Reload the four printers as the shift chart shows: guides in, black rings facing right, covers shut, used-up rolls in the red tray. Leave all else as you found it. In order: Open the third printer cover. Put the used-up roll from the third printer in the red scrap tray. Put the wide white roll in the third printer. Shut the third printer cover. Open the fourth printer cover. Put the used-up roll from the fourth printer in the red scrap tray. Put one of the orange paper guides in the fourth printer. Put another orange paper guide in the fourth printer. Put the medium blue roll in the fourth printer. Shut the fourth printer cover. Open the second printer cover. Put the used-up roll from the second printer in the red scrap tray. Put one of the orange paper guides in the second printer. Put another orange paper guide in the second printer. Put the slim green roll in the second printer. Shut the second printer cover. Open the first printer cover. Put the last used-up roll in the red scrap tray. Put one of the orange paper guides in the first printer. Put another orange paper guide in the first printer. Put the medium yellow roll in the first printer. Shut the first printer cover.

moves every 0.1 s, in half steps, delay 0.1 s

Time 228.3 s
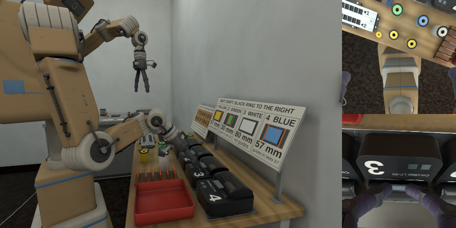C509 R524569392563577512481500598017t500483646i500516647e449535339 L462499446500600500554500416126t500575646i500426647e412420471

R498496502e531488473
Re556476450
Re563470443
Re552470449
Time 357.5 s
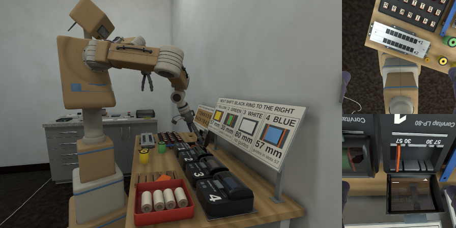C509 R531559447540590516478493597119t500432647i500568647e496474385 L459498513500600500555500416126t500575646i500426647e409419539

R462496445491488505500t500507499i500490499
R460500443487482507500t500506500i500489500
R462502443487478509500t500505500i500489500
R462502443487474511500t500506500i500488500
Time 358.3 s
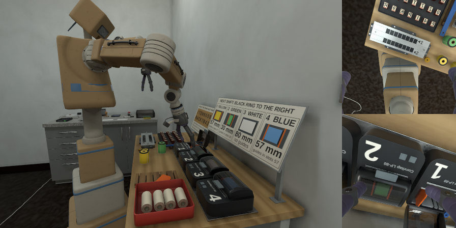C509 R516561424526596510451504587071t500451646i500539642e487471368 L459498513500600500555500416126t500575646i500426647e409419539

R464512446489474511500t500508494i500497493
R464514444489474511500t500508491i500499497
R464516444491474511500t500509490
R464516446491474511500t500504494i500499499
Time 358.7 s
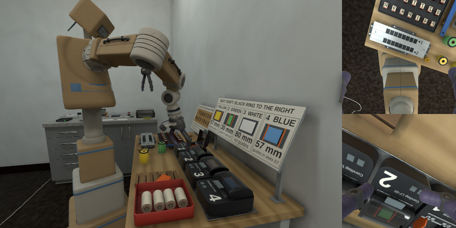C509 R509564412517598507435506576054t500461639i500532632e481470361 L459498513500600500555500416126t500575646i500426647e409419539

R464516446491474511500t500502495
R464518446491472513500t500502496
R464522448492472513500t500503496
R464524448493476511500t500503501i500495499
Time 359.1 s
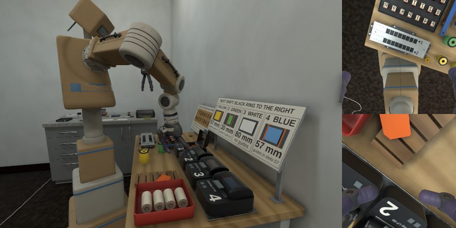C509 R502569400507600503421504561049t500466632i500532631e477469357 L459498513500600500555500416126t500575646i500426647e409419539

R466524448495480509500t500501500i500500499
R467522450497484508500i500498499
R471522456498488504500t500500497i500502500
R477516469498494502500t500500498
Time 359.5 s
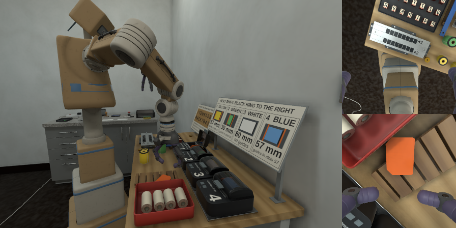C509 R495574390501600501413500549045t500468632i500530630e473469354 L459498513500600500555500416126t500575646i500426647e409419539

R487506487
hold
hold
hold
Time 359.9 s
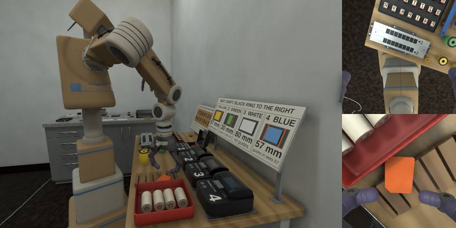C509 R493576387500600500412500548047t500468630i500531630e472469353 L459498513500600500555500416126t500575646i500426647e409419539

R498498502
R500512504500492500500
R499526508500486500500
R499532506
R498530504
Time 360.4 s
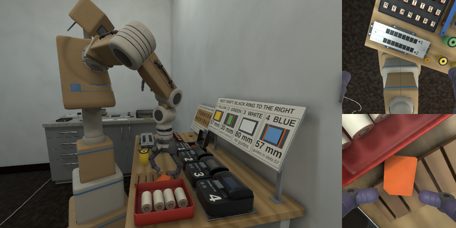C509 R493581388500600500409500542047t500468630i500531630e475471355 L459498513500600500555500416126t500575646i500426647e409419539

R498518500
hold
hold
hold
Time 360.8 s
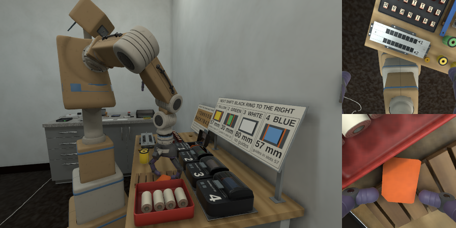C509 R493584388500600500409500542047t500468630i500531630e476472356 L459498513500600500555500416126t500575646i500426647e409419539

hold
hold
R498498502
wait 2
R496498500
R496500500
hold
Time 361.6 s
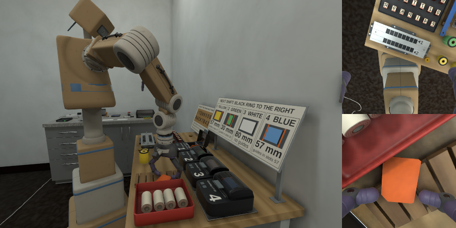C509 R493584388500600500409500543047t500468630i500531630e476472356 L459498513500600500555500416126t500575646i500426647e409419539

R498498502
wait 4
R498498500
hold
hold
R496498502t500504500i500495500
hold
